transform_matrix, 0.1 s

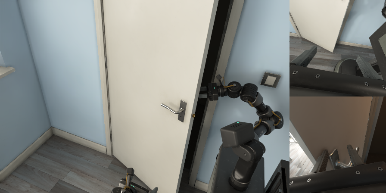R 325 -519 1110, 95 21 -25, 24 -97 8, 52. L 398 71 982, -10 -82 -57, -99 10 3, 110. Camera 193 608 1841, 30 -76 -58, -92 -39 4
right matrix: 0.223 0.239 0.945 0.325 0.131 -0.968 0.214 -0.519 0.966 0.076 -0.247 1.110; gripper: 0.052
left matrix: -0.029 -0.995 -0.097 0.398 -0.565 0.096 -0.819 0.071 0.824 0.031 -0.565 0.982; gripper: 0.110

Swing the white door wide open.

right matrix: 0.135 0.391 0.910 0.343 0.129 -0.918 0.375 -0.470 0.982 0.067 -0.174 1.108
left matrix: -0.029 -0.995 -0.097 0.398 -0.565 0.096 -0.819 0.070 0.824 0.031 -0.565 0.982
